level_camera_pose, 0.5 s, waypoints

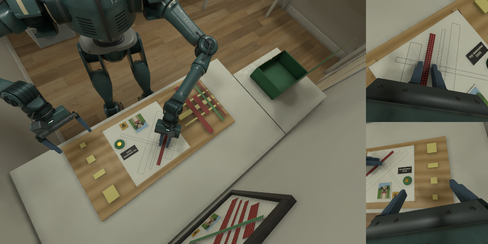R -317 646 153, 42 81 -42, -71 0 -71, 110. L 22 776 176, -14 82 -55, -97 -1 23, 22. Base. Camera 802, 14 93 35, 99 -15 0
R421662288542581458429500429110 L506694294486582445403499523022 B500500500

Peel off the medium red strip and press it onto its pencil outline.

L506693294486582445403499523000
